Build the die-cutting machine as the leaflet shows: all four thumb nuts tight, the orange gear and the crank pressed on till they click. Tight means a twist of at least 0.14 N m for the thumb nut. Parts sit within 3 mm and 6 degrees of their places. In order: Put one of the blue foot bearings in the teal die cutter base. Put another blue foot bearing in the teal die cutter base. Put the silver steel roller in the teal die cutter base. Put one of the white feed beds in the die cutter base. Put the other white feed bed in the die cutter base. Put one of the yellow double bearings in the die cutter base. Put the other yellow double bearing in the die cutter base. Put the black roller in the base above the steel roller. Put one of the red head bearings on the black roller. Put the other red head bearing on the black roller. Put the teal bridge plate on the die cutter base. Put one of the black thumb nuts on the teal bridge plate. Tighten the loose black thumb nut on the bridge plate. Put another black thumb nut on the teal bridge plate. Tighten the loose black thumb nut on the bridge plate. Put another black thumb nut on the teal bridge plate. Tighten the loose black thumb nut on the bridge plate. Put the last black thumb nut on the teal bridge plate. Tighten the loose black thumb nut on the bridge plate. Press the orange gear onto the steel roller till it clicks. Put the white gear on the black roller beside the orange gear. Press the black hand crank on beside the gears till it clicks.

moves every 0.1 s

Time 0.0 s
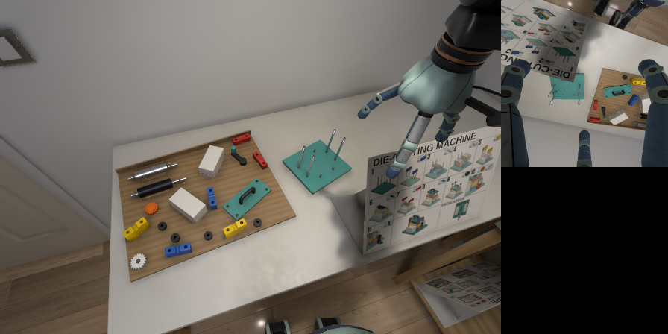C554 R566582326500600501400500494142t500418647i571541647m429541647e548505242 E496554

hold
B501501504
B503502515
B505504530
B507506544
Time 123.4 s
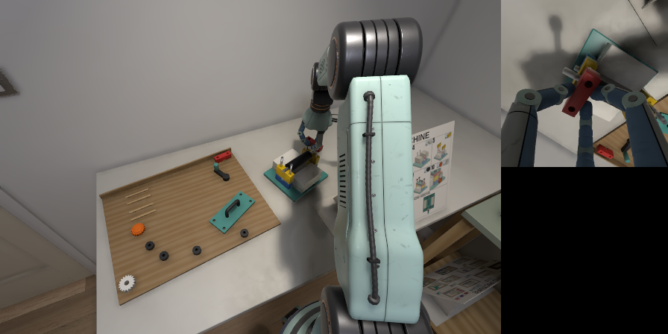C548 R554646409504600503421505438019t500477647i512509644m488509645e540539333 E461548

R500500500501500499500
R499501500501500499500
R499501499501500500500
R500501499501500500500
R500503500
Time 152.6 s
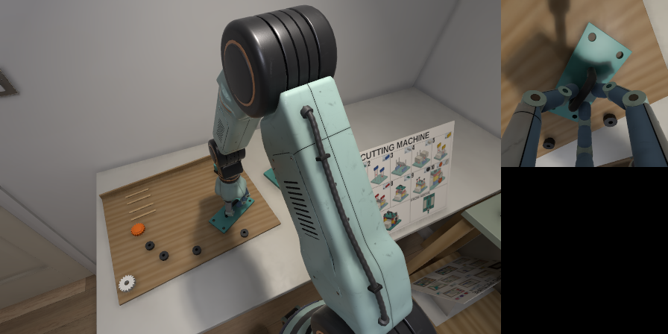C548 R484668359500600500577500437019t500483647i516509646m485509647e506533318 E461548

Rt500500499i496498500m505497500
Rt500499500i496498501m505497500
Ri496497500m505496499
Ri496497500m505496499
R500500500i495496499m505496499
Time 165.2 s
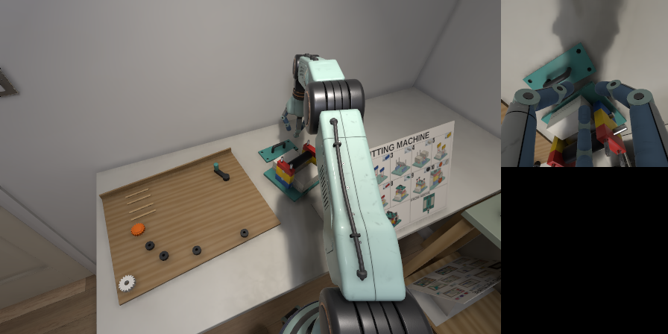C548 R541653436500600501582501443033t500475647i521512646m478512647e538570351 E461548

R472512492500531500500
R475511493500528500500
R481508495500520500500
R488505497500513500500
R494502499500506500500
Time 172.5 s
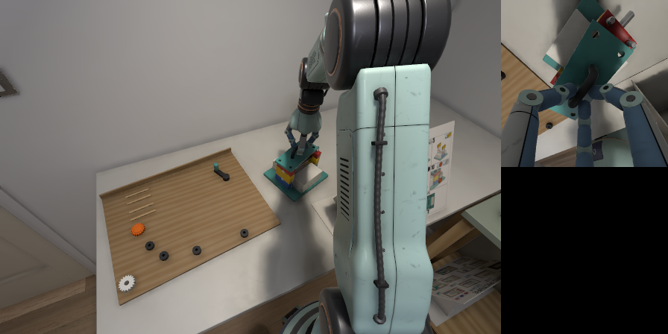C548 R538637392499600500579501438023t500478647i515509646m484509646e533527320 E461548

R478507473500469500500t500496500i507504501m493504500
R477508472500468500500t500500499i502501500m498501500
R477508472500468500500t500502500
R478508473500468500500
R478509473500468500500t500503499i495496498m505497498
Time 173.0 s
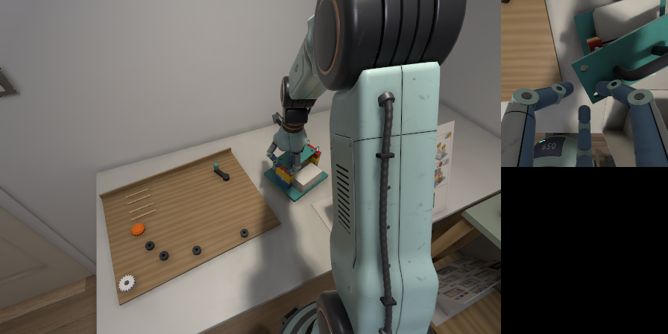C548 R526641378500600501600500494034t500475646i522513646m478512647e528522311 E461548

R477509472499468500500t500500501i499499500m501500500
R477509472499468500500t500499500m499500500
R478508473499469500500t500499501i502501501
R479510475499471500500
R484517480499477500500
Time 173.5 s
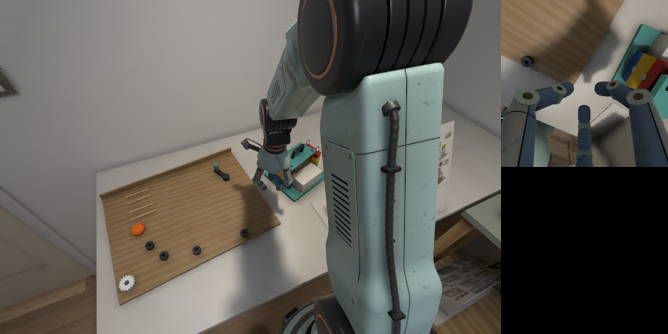C548 R514646363500600501587499550033t500475647i521512646m479512646e523519306 E461548

R489524487500485500500
R494525494500492501500
R499520498
R501511499
hold
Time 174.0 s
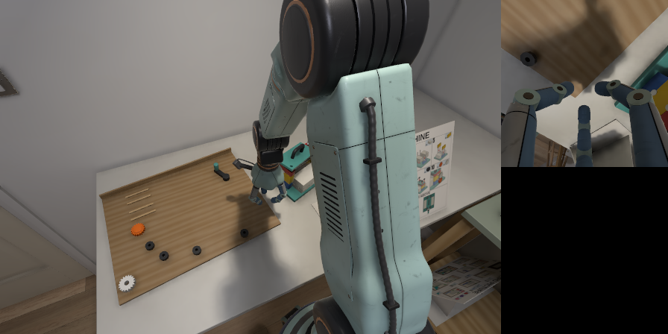C548 R511657360500600500578500562033t500476647i521512646m478512646e521523311 E461548

hold
R500500500
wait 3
R500501500
hold
hold
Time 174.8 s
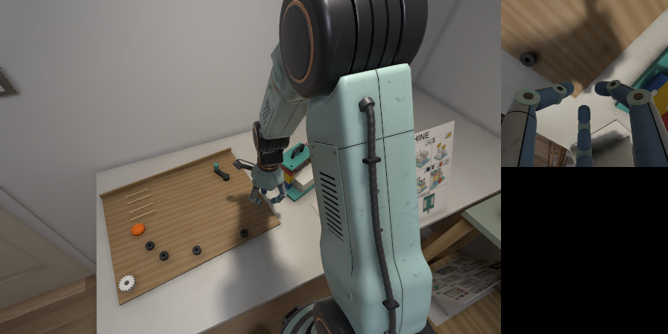C548 R511657360500600500578500562033t500476647i521512646m478512646e521523311 E461548

hold
R500498500500495500500
R500496500500489500500
R500493500500482500500
R500490500500475500500
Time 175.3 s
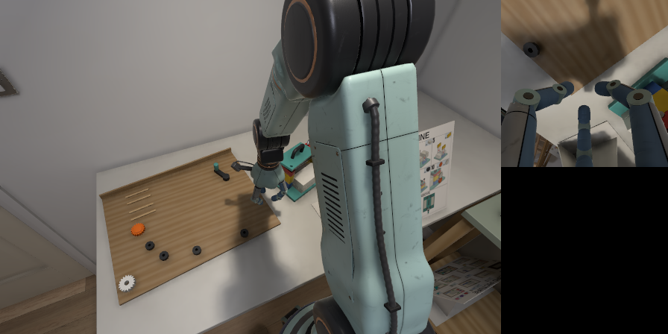C548 R511655360500600501564500577033t500476647i521512646m478512646e521522310 E461548

R500487501500469500500
R500486501500466499500
R500487500500467499500
R499489500500471500500
R500492500499479500500
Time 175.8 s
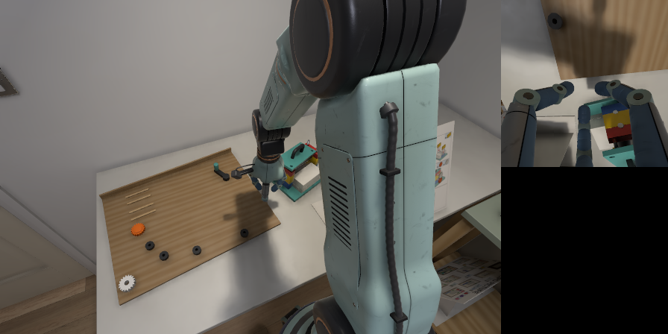C548 R510648360500600501511499599033t500476647i521512646m478512646e522519305 E461548

R500494500499487500500
R500497500500494500500
R500499500500498500500
hold
hold
R500500500500495500500
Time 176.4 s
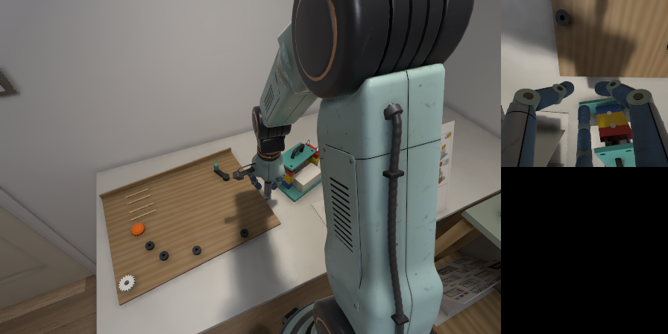C548 R510647360500600500503500600033t500476647i521512646m478512646e522519304 E461548

R500499500500488500500
R500497500500480500500
R500495500500473500500
R500494500500467500500
R500494500500463500500
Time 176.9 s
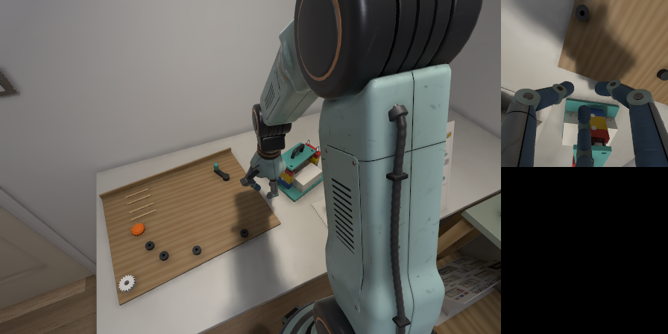C548 R510645360500600501462499593033t500476647i521512646m478512646e523518303 E461548

R500494500500462500500
R500494500500462499500
R500494500499462499500
R500494500499461500500
R500494501500461500500
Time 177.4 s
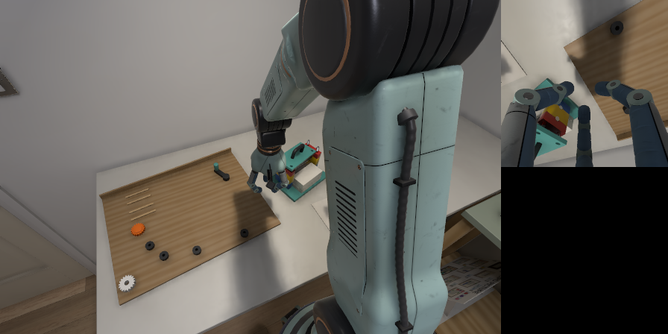C548 R511641360500600501410500544033t500476647i521512646m478512646e523517300 E461548

R500493500500462500500
R500493500500462500500
R500494500500462500500
R500495500500465499500
R500495500500470499500
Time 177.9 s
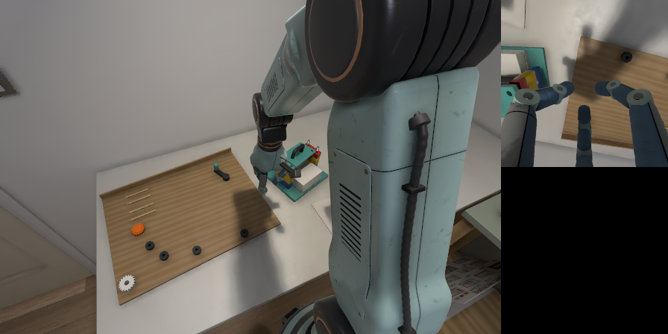C548 R511638360500600501403501476033t500476647i521512646m478512646e524515298 E461548

R500496500499477500500
R500498500499485500500
R500499501500493500500
hold
hold
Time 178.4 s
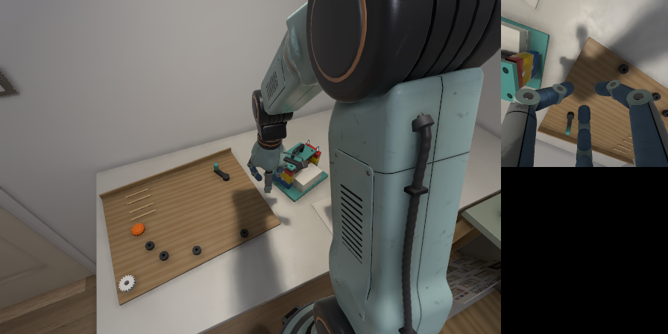C548 R511637360500600501412501453033t500476647i521512646m478512646e524515298 E461548

R500500500500500500500
hold
R503499503500503500500
R506498508499507501500
R511497515498513502500
R516496521498519502500
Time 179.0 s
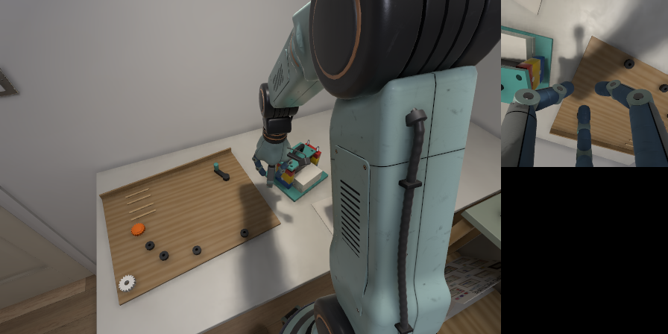C548 R514636365498600499406498466033t500476647i521512646m478512646e525516300 E461548

R519495526498523502500
R521494529497525503500
R523494530496526503500
R523494531496527502500
R522494530496527501500
